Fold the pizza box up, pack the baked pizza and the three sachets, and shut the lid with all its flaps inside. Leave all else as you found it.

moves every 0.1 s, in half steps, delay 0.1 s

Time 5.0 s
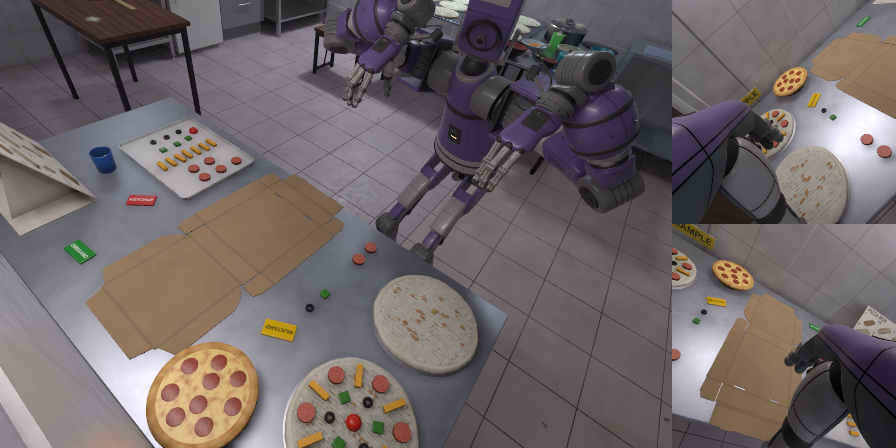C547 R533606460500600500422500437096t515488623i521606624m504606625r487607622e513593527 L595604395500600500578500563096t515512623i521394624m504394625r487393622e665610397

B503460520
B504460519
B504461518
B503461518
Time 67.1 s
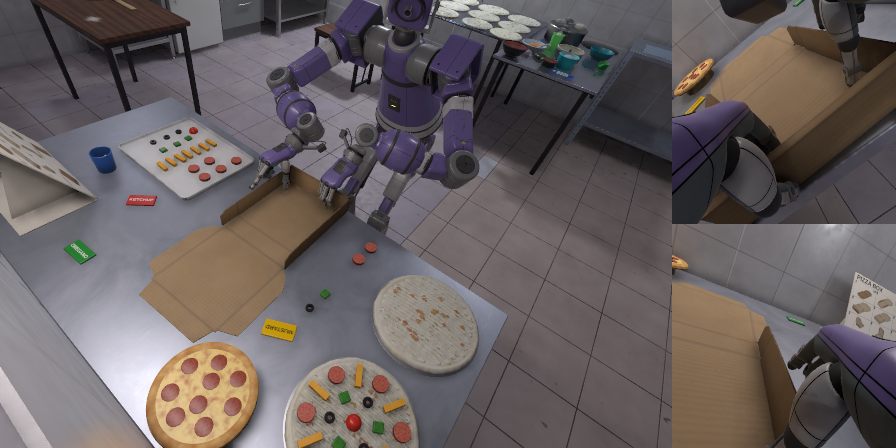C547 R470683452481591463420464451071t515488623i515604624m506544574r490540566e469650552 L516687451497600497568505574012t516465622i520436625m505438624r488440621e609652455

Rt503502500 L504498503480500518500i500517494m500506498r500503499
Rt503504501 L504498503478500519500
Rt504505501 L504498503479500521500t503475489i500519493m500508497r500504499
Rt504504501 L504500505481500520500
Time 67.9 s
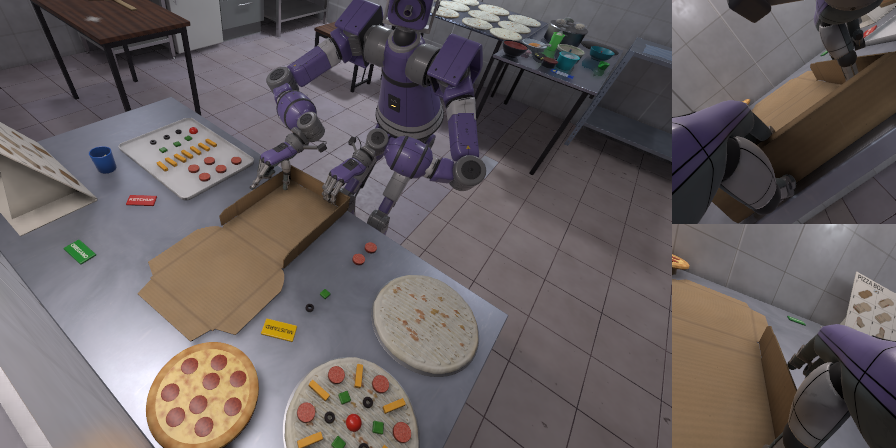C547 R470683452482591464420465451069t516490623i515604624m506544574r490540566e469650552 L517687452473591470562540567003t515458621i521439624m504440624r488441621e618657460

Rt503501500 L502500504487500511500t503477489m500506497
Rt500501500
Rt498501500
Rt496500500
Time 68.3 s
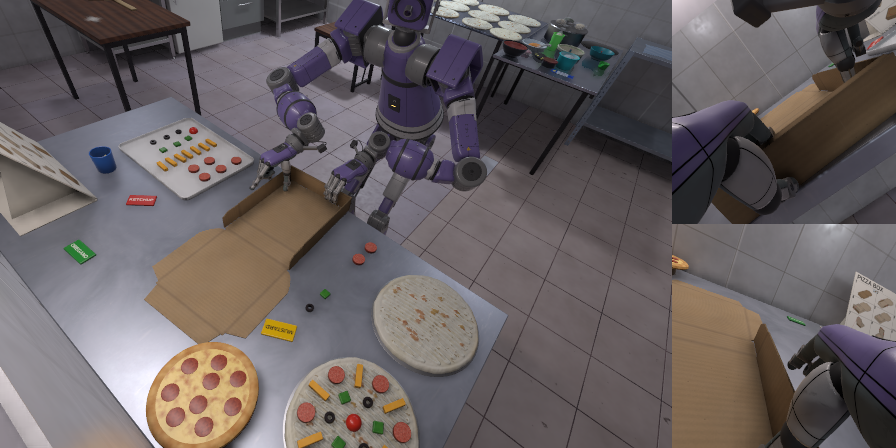C547 R470683452481591463420464451067t520491623i515604624m506544574r490540566e469650552 L518687453468588465559547565004t516461622i520440624m504442624r488442620e620659462

hold
Rt495501500
Rt495501500
Rt494501500
Rt494501500
Rt494501500
Rt493501500
hold
Rt493501500
Rt493501500
Rt492501500
R495514503 L497498499497500504500t501481492i500513496m500503499r499500500
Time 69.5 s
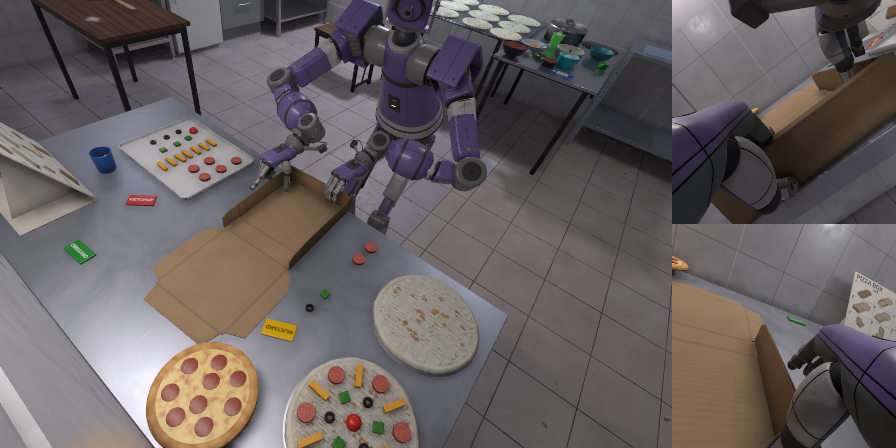C547 R470683452481591463420464452067t518492623i515604624m506544574r490540566e469651552 L518687453468588465559547565004t516461622i520440624m504442624r488442620e620659461

R493502503 L497498499500500500500t501485494i501511497m500501499
R496484502506496499500t491501499 L499496498501500497500t500488496i501509498
R504466500513486485500 L499498498503498496500t500490497i500508498m500501499
R520450499519476475500t500497500 L499500498506498495500t500492498
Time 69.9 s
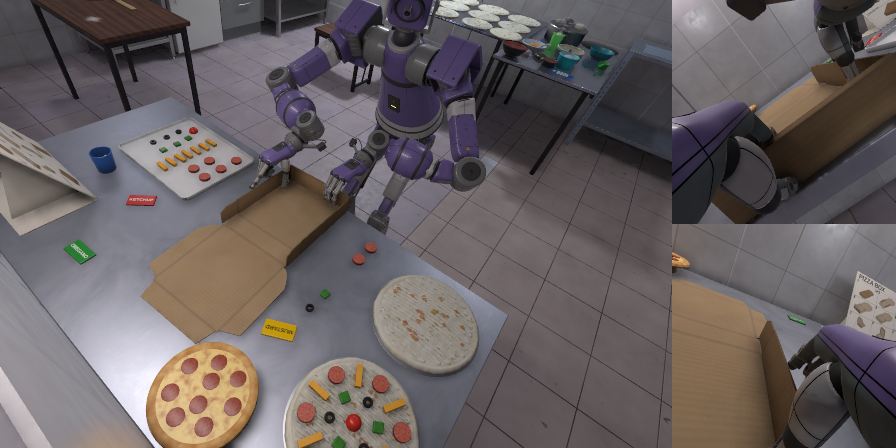C547 R470681452484593466420468449066t511493622i515604624m506544574r490540566e468650552 L518687453470590468560544567005t516460622i521440625m504441624r487441621e619659461

R532450502521470474500t505495501 L500500500507498492500t500493498i500507498
R542456504516464479500e482462500 L500500500507498492500i500506498m500501500
R549472505508460485500e485474510 L499500498508500494500t500493498
R548488504502456490500 L499500498507500492500t500492497i499507498m500502499
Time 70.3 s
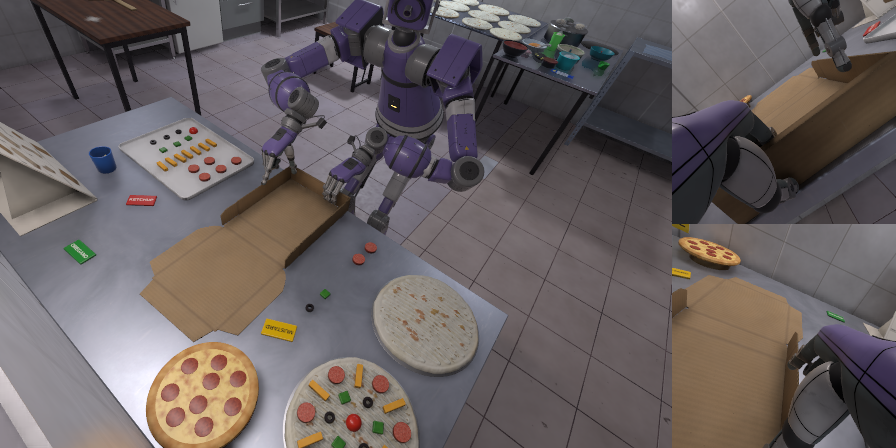C547 R479671453507597477432488428071t514488623i515604624m506544574r490540566e464642551 L518687453476593473561536570006t516461623i521440625m504440625r487441621e617658460

R543500502497456495500 L499500498507498492500m500503499
R532510502496466497500 L499500498507498492500i500507498
R514520502497482499500 L499500498507498492500
R503524501 L500500500506498495500t500492498
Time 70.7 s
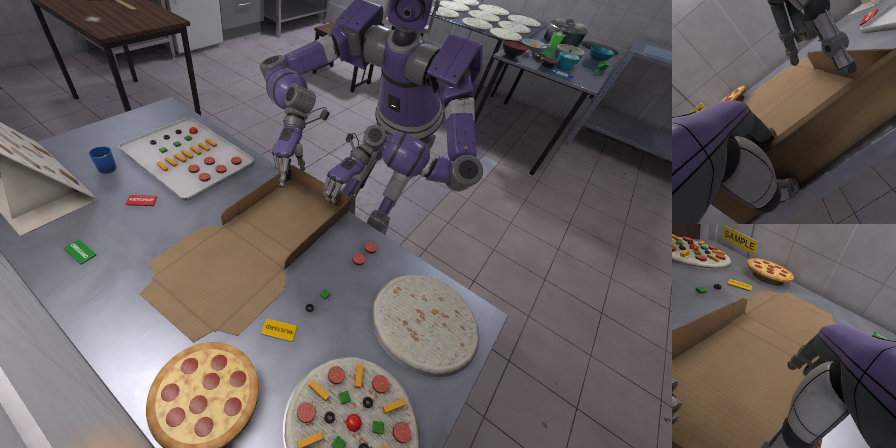C547 R487672454516597480455489412071t515488623i515604624m506544574r490540566e463641555 L518687452482596479563528573005t516461623i521440625m504441624r487441621e614656459

R500524500
R500524500
R503528501
R503530501
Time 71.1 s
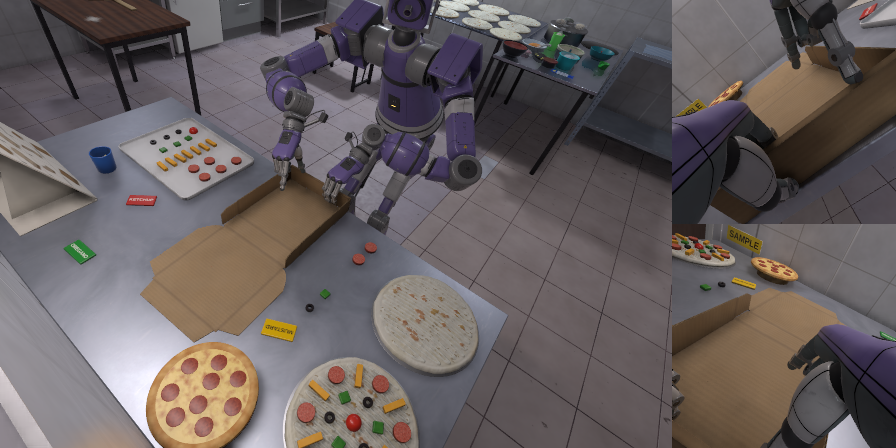C547 R487674454517596480455490411074t516485622i515604624m506544574r490540566e463642555 L518687453483597480562526574005t516461623i521440625m504441625r487441621e614656458

Rt499504501
Rt499506502
Rt499508503
Rt498510503
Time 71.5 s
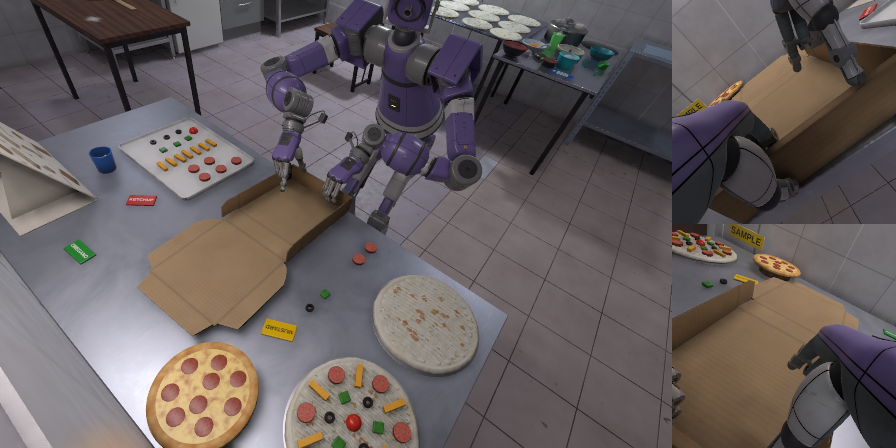C547 R487674454518597482455492411077t516482621i515604624m506544574r490540566e463642555 L518687453483597480562526574005t516462623i521441625m504441624r487442621e614656458

Rt498511503 Lt500495498i500503499m500501500
Rt498511503 Lt500501500i500501500m500501500
Rt498510503 Li500499500m500499500r500499500
Lt500502500i500498500m500498500r500498500
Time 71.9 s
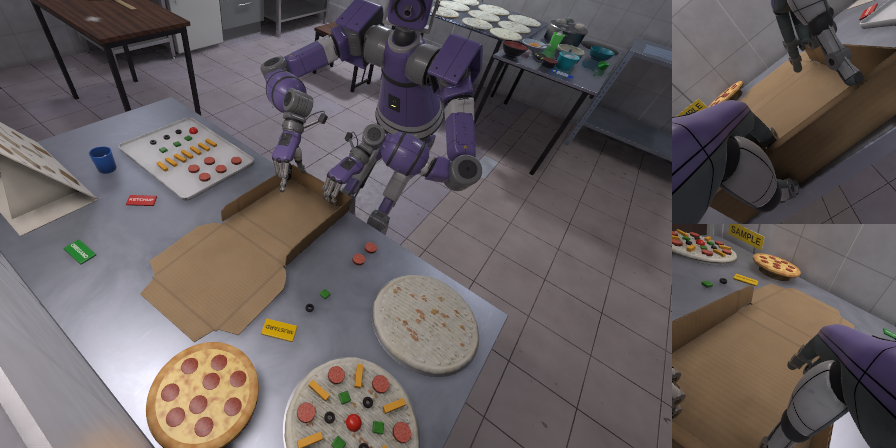C547 R487675454518597482455492411072t516486621i515604624m506544574r490540566e463642555 L518687453483597480562526574007t516463623i521440625m504441625r487442621e614656458

Rt498509503 Lt500502500i500498500m500497500r500497500
Lt500503500i500498500m500497500r500497500
Rt498508502 Lt500510501i500492500m500492500r500491500
Lt499516501i500487500m500487500r500489501
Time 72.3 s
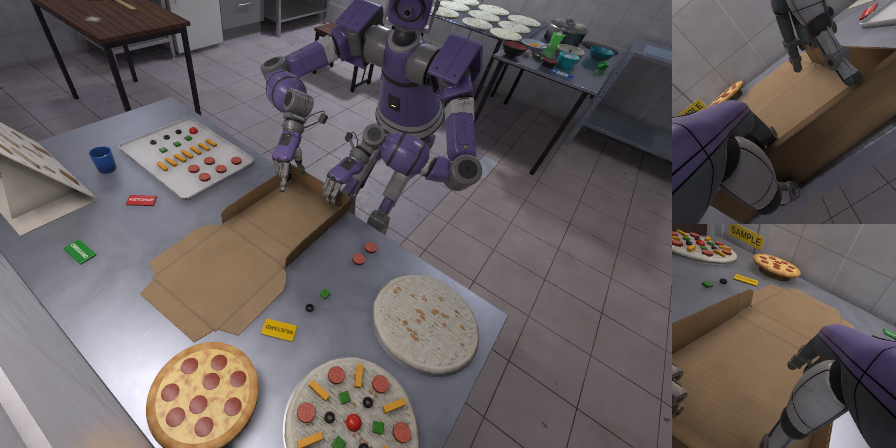C547 R487675454518597482455492411070t516488622i515604624m506544574r490540566e463642555 L518687453483597480562526574016t516467624i521436625m503436625r487436621e614656458

Rt497504501 Lt499519500i500483500m500485500r500484501
Rt497499500 Lt499514500i500489500m500488500r500487501
Rt496495499
Rt496495498
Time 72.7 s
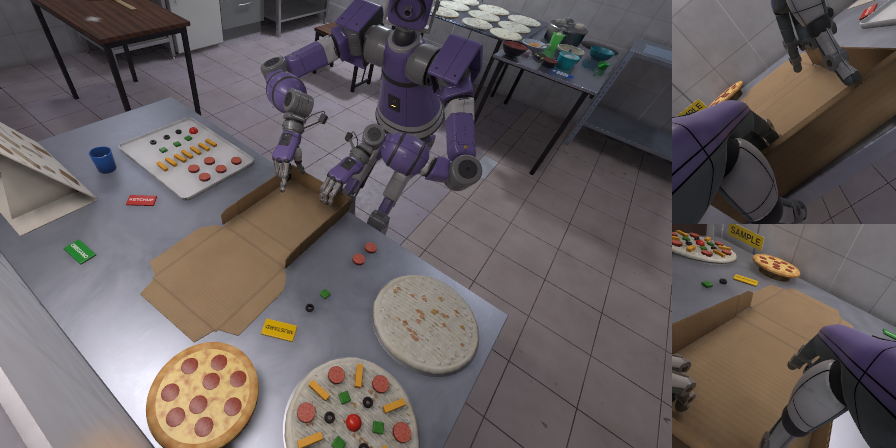C547 R487675453518597481455491411071t516488621i515604624m506544574r490540566e463642555 L518687453483597480562526574049t515485624i521420625m503421625r487421622e614656458

Rt496497499
hold
Rt495502501
L499496498
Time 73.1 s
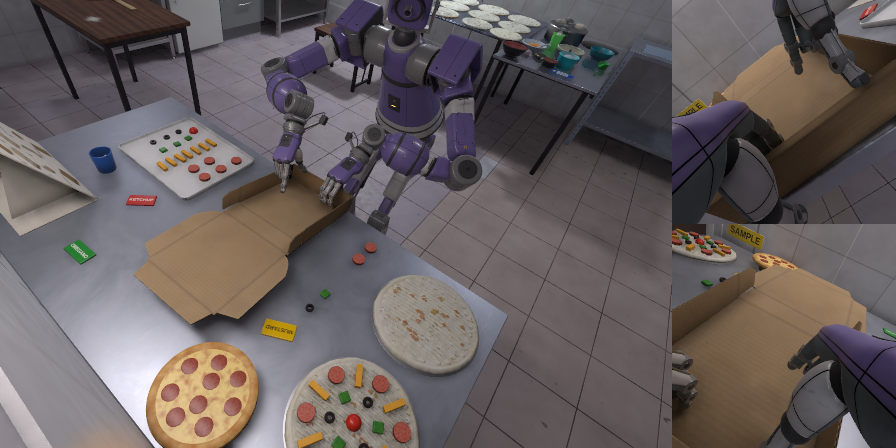C547 R488676454518597481454491411079t516479618i515604624m506544574r490540566e463643555 L518687453483597480562526574052t515487624i521420625m503419625r487419622e614656458

R496508502t494505502 L499484498e496488491
R497500504 L500466500e494482487
R499488503 L498444501e489478485
R498476501t495502501 L498422501e482470482
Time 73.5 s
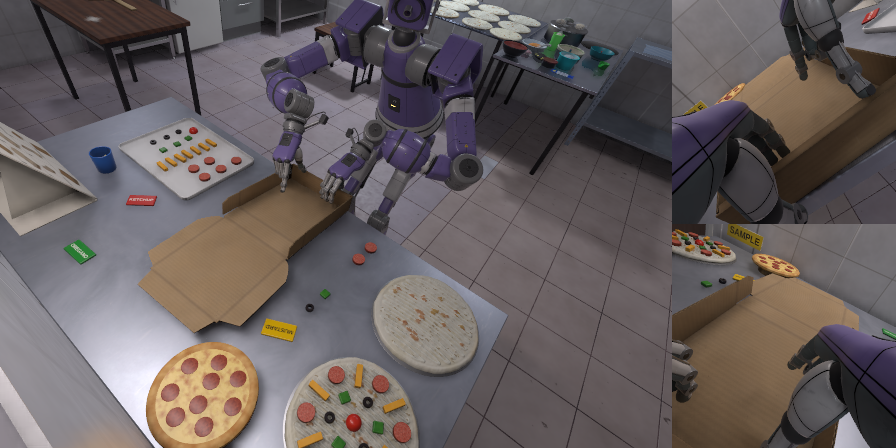C547 R487674454517597481454491412075t511483620i515604624m506544574r490540566e463642555 L518680452483596480562526574052t515487624i521420625m503419625r487419622e613653456

R498458501t500503502 L500420500e479468479
R500440500t504503503 L500424500
R500444500t505503502e491468491 L500444500
R502470499 L500474500
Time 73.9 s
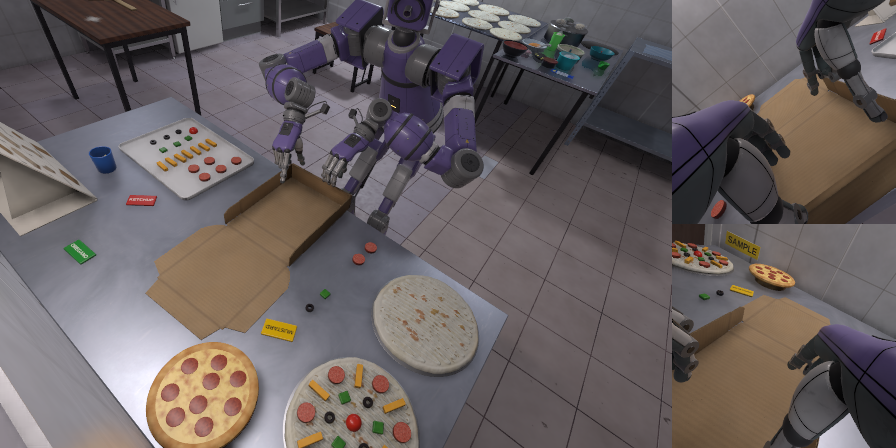C547 R487664454517596479454489412072t514487622i515604624m506544574r490540566e462637554 L518664453483597480562526574052t515487624i521420625m503419625r487419622e608647452

hold
hold
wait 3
R501500502
L501500502
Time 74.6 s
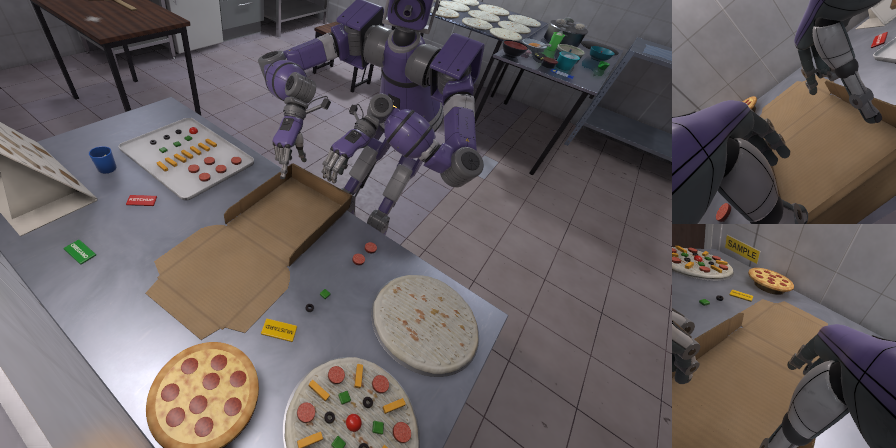C547 R487663454517596480455489412071t515487623i515604624m506544574r490540566e461637554 L518663453483597480562526574052t515487624i521420625m503419625r487419622e608647452

hold
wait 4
Lt500503501i499496501m501505499r500501499
Lt500510501i497488501m501518489r501515495
Lt500519500i495480500m501531472r502534478
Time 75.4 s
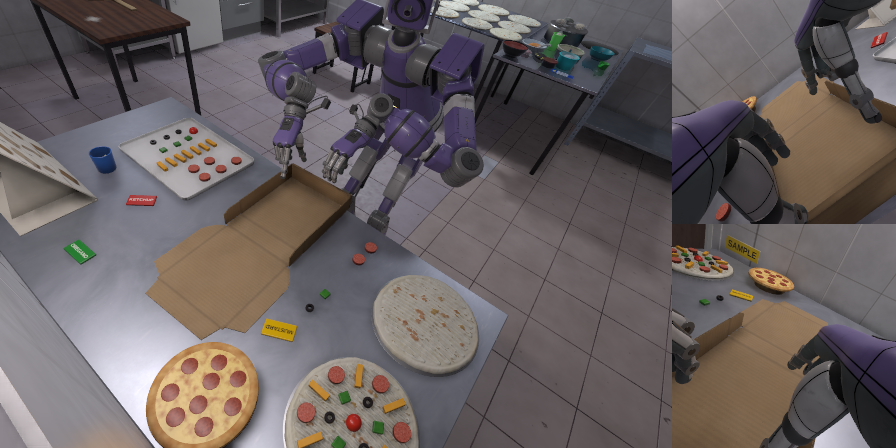C547 R487663454517596480454489412071t515487623i515604624m506544574r490540566e461637554 L518663453483597480562526574052t515487624i521419626m504420625r487419622e608647452

Lt501521498i495481498m502530458r502536458
Lt501515498i498488497m501516465r501522455
Li498495498m501506483r501508472
Lm501501491
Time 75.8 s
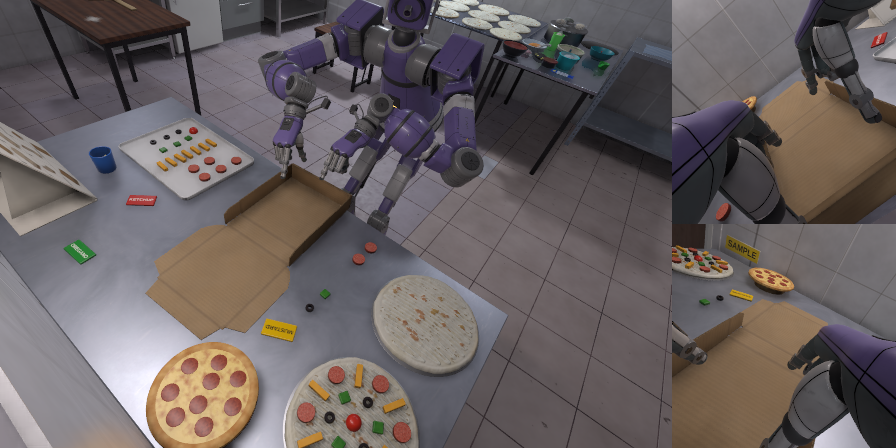C547 R487663454517596480454489412071t515487623i515604624m506544574r490540566e461637554 L518663453483597480562526574069t515511623i516397625m506456580r489459575e608647452

Li499497499r500500494
hold
Lr500499497
hold
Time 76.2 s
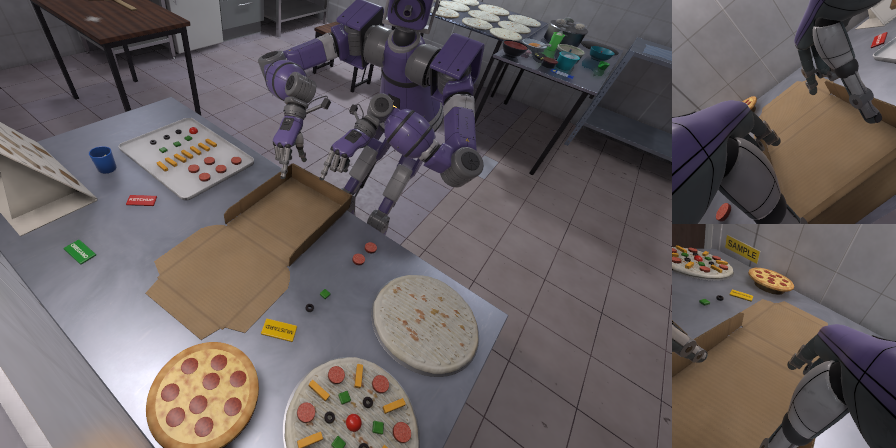C547 R487663454517596480454489412071t515487623i515604624m506544574r490540566e461637554 L518663453483597480562526574071t516512623i515395624m506456574r490460566e608647452

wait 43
B501501500
B506503500
B513507500
B521512500
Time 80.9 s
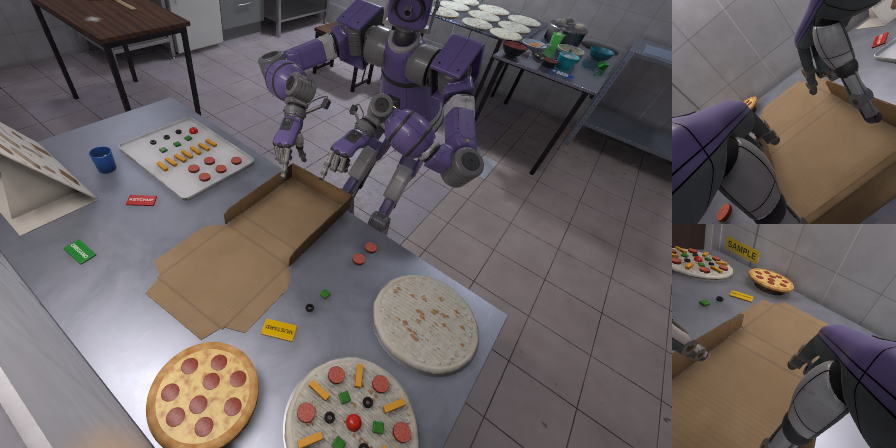C547 R487662453517596479454489412071t515487623i515604624m506544574r490540566e461637553 L518663452483596480562526574071t516512623i515395624m506456574r490460566e608647451

B529517500
B535521500
B541524500
B546527500
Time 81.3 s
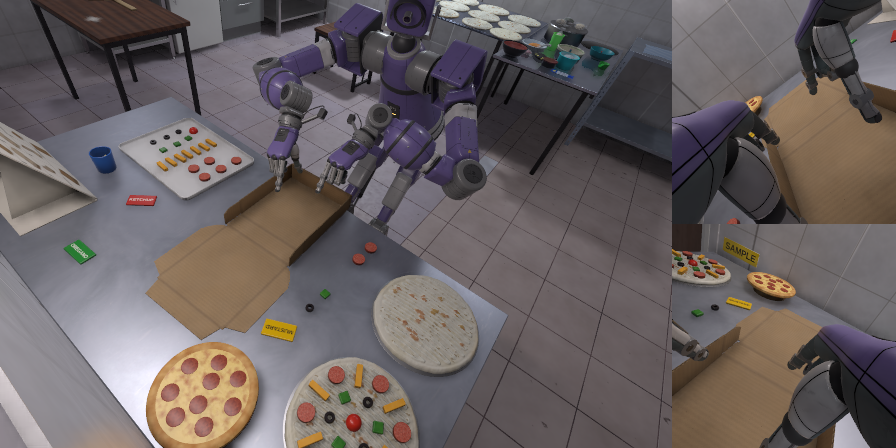C547 R485663437517596479454489412071t515487623i515604624m506544574r490540566e459637539 L516663436483597480562526574071t516512623i515395624m506456574r490460566e606647438

B551530500
B555532500
B558534501
B559534501
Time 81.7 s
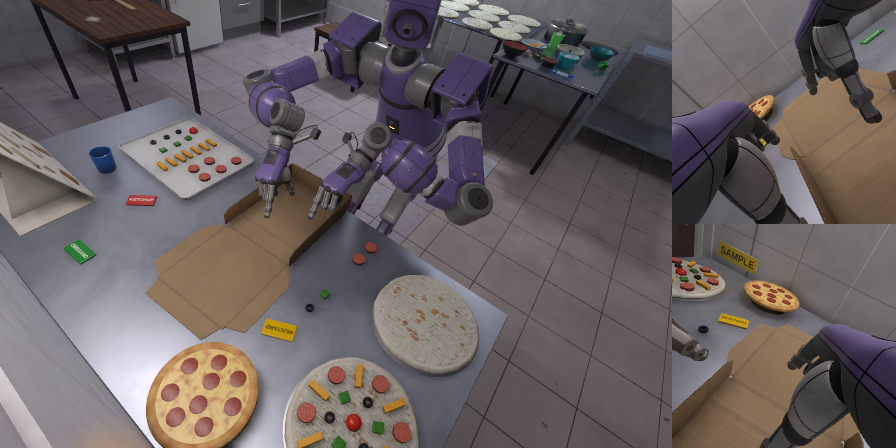C547 R481663407517596480455489412071t515487623i515604624m506544574r490540566e455637507 L511663406483597480562526574071t516512623i515395624m506456574r490460566e602647405

B561535500
B560535500
B558534500
B557533500
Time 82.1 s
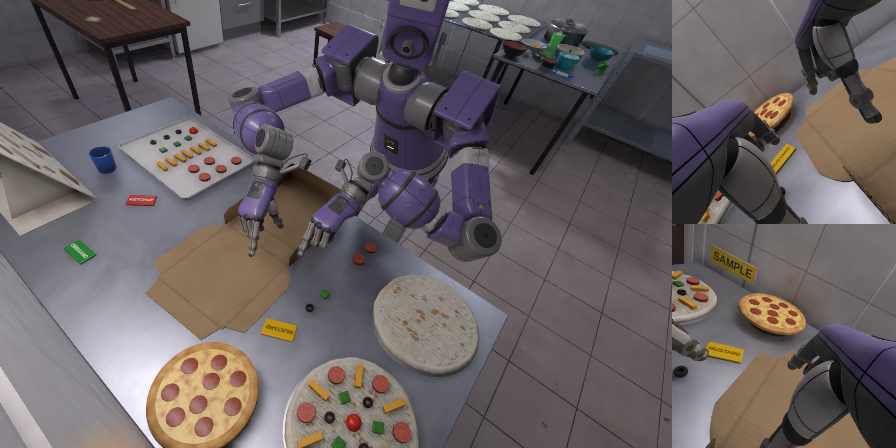C547 R477663380517596480455489412071t515487623i515604624m506544574r490540566e452637484 L508664379483597480562526574071t516512623i515395624m506456574r490460566e598647383

B554531500
B550529500
B543525500
R502498504500500500500 B537522500
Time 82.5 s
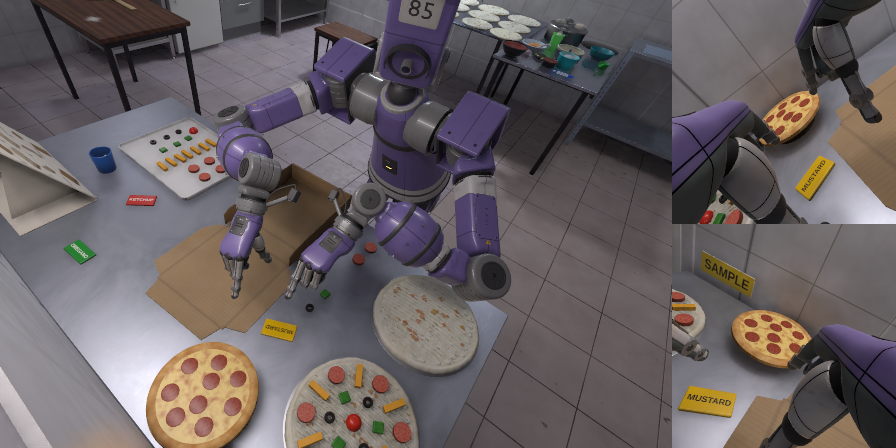C547 R473663351517597480455489412071t515487623i515604624m506544574r490540566e447637452 L504664350483597480562526574071t516512623i515395624m506456574r490460566e594647350

B531518500
B525514500
B518510500
R499498503 B510506500
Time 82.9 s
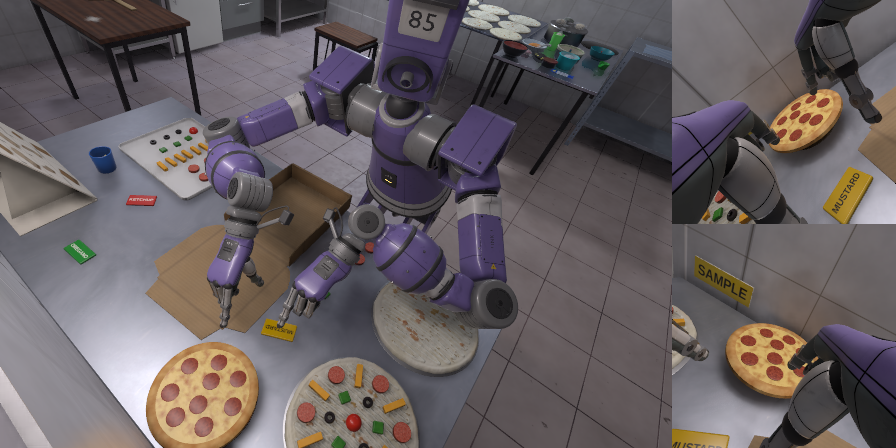C547 R471663340517597480455490412071t515487623i515604624m506544574r490540566e445636441 L502664338483597480562526574071t516512623i515395624m506456574r490460566e592647340

hold
hold
hold
hold
